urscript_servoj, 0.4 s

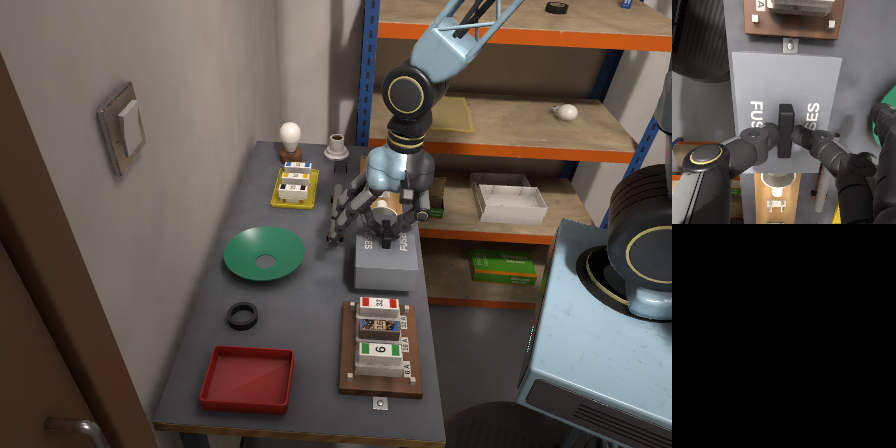R joints -1 7 -2 142 1 28 -26, 454 -9 115, 5 0 -100, 91 40 5, 9, tips 0 -15 175, 30 97 176, 0 17 178, -30 97 176. Torso joints 485. Camera 244 669 676, 33 -71 -62, -89 -45 3
servoj([-0.0134, 0.1244, -0.0399, 2.4770, 0.0186, 0.4862, -0.4546])
rq_move(241)
set_thumb([0.000, -0.015, 0.175])
set_index([0.030, 0.097, 0.176])
set_middle([0.000, 0.017, 0.178])
set_ring([-0.030, 0.097, 0.176])
set_torso([0.485])

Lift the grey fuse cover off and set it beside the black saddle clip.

servoj([-0.0216, 0.1767, -0.0401, 2.5083, 0.0004, 0.3824, -0.4309])
rq_move(255)
set_thumb([0.000, 0.015, 0.158])
set_middle([0.000, -0.031, 0.147])
